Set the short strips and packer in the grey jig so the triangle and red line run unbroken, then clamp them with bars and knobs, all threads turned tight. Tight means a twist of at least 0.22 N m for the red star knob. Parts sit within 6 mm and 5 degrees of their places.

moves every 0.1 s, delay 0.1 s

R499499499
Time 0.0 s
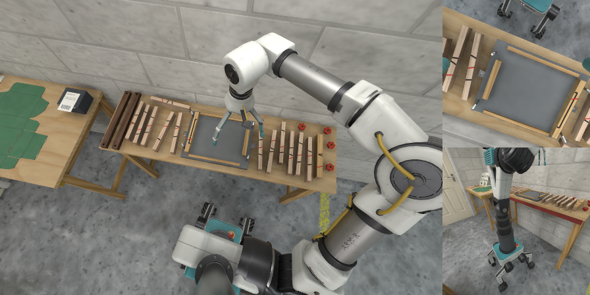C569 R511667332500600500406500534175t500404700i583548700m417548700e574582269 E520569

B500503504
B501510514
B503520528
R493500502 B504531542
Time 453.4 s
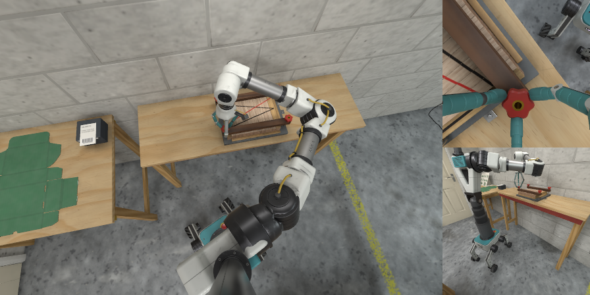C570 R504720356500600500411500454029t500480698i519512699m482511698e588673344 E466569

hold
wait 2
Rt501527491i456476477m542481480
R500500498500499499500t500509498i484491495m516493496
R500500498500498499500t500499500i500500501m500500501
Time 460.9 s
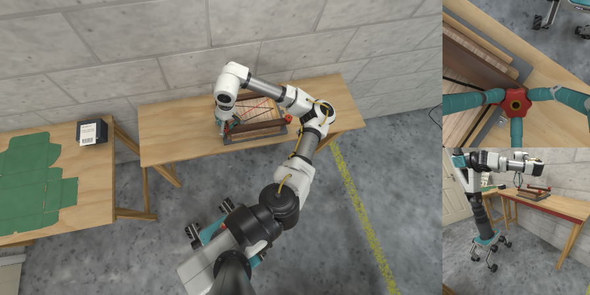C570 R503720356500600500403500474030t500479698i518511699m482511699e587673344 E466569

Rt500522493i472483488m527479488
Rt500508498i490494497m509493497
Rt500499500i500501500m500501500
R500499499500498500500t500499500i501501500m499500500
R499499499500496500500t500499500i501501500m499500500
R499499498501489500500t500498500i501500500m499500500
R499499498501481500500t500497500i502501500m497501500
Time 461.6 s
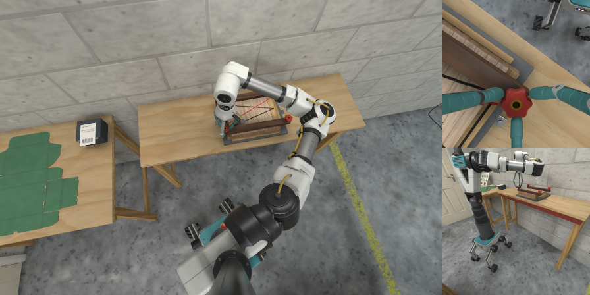C570 R503720356500600500405500469036t500476698i521513699m479512699e587673344 E466569

R500498498500463500500t500497500
R500498499500447500500i502501500m497502500
R500498499500435500500i502501500m498501500
R499499499500431500500t500499501
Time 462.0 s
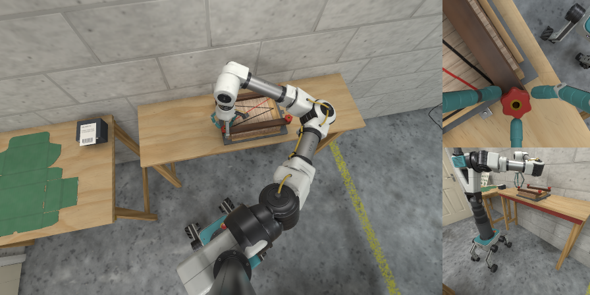C570 R503720356500600500436500423042t500473698i524515699m476514699e587673344 E466569

R499499498501430500500t500498501i502500500m499500500e502495499
R499499498501430500500
R500498498501430500500
R500498498500430500500
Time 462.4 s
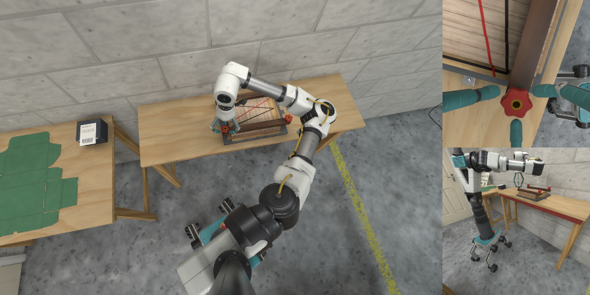C570 R503720356500600500505500400045t500471699i525515699m475514699e588672344 E466569

R500499499500430500500
R500499499500430500500
R500499499500430500500
R499498498500430500500
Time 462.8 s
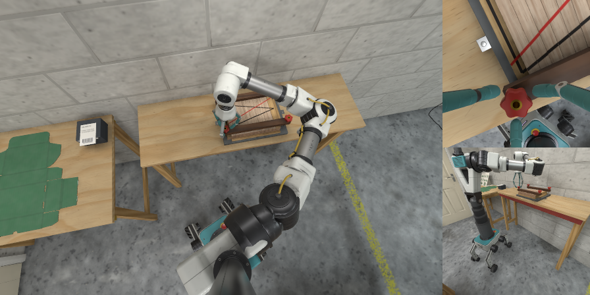C570 R503720356500600500578500438045t500471699i525515699m475514699e588672344 E466569

R499498498500429500500
R499499498500429500500
R500499499501430500500
R500499499501430500500e505496498
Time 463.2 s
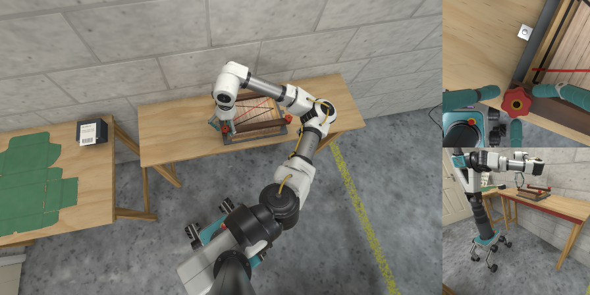C570 R503720356500600500598500518045t500471699i525515699m475514699e587672344 E466569

R500499499500430500500
R500498498500430500500
R500499498500430500500
R500499498500430500500
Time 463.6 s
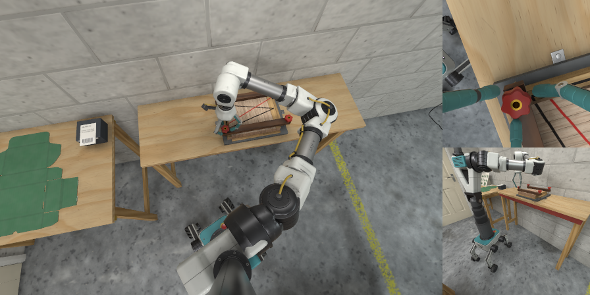C570 R503720355500600500551500586045t500471699i525515699m475514699e588671344 E466569

R499499499500430500500
R499499499500430500500
R499498499500430500500
R500498498500434500500
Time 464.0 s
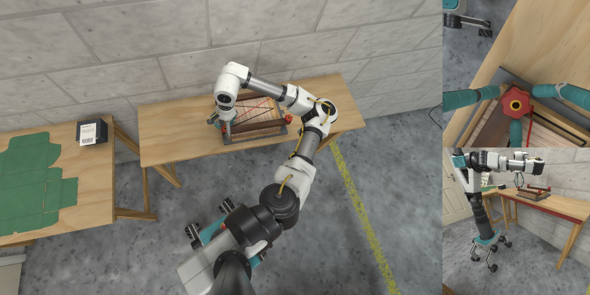C570 R503720356500600500459500591045t500471699i525515699m475514699e588671344 E466569

R500498498500453500500
hold
R500499499
hold
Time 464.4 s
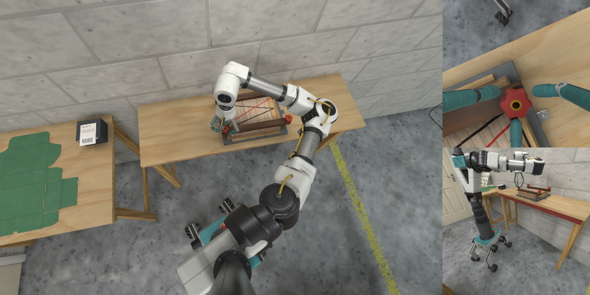C570 R503720355500600500426500567045t500471699i525515699m475514699e588671344 E466569

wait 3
Rt500505500i496498500m504498500
hold
Rt500505500i496498500m504498500
Rt500505500i496498500m504498500
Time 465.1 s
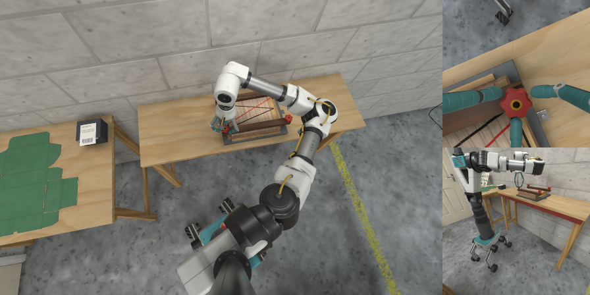C570 R503720356500600500426500567037t500476699i522513699m478513699e588671344 E466569

R499499498500501500500i496498500m500500501
R499499498500503500500t500499500i501500500m499500500
R499499498500507500500t500516495i481489493m521488492
R499499499501515500500t500529488i465480484m538478482
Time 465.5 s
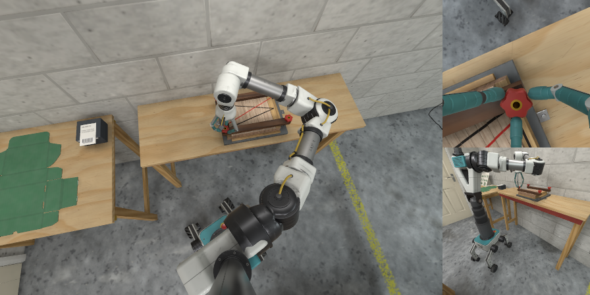C570 R503720355500600500427500569035t500477700i520512699m478513700e588671344 E466569

R499499499501533500500t500528490i467481486m535480485e504497498
R499498498500552500500t500531488i462479482m538478482
R499498499500565500500t500534486i457476478m543475478
R499498499500570500500t500538483i452473473m547472473
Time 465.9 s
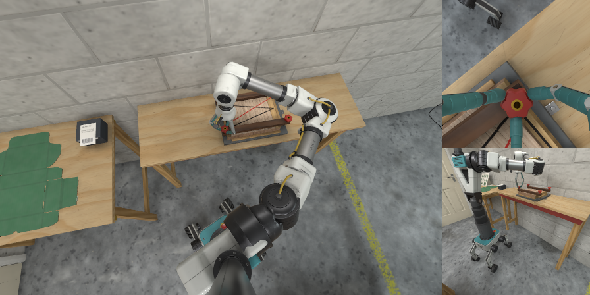C570 R503720356500600500454500589030t500479698i519511699m481511699e588671344 E466569

R499498499500571500500t500542481i448470469m552470469
R499498499500571500500
R499498499500571500500m552471469
R499498500500571500500
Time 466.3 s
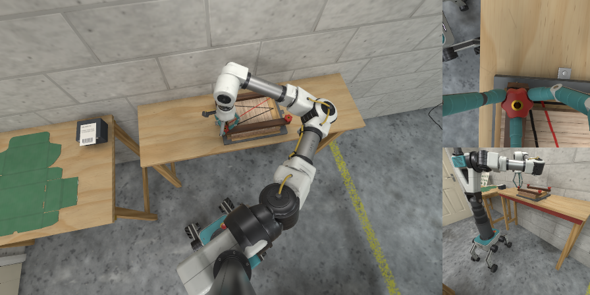C570 R503721355500600500546500589029t500480698i519511698m481511699e587672344 E466569

R500498500500571500500e502497499
R500498499500571500500
R500498499500571500500
R500498499500571500500
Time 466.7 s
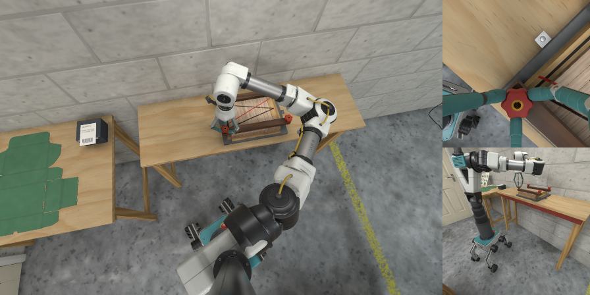C570 R503720356500600500594500533029t500480698i519511698m481511699e588671344 E466569

R500498499500571500500t500538484i451471472m549473473
R501498499500571500500t500539483i450471471m550472472
R501498499500571500500t500541481i448470468m552471469
R501498498500571500500
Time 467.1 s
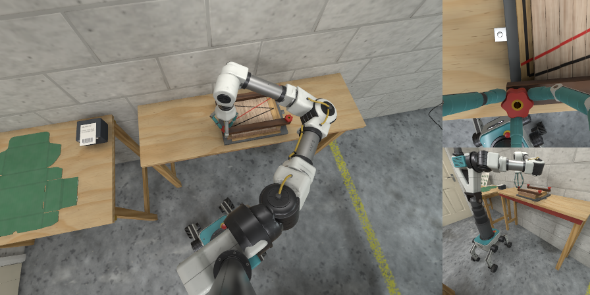C570 R503720356500600500581500441030t500480698i519511698m481511699e588672344 E466569

R500498498500571500500i448470469
R500498498500571500500
R500498498500571500500
R500498497500570500500e504499498
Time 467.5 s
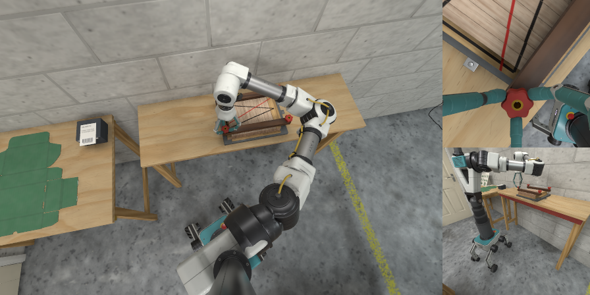C570 R504720356500600500518500402029t500480698i519511698m481511699e588673344 E466569

R500498497500570500500
R500498497500571500500
R500498497500571500500
R499498497500567500500
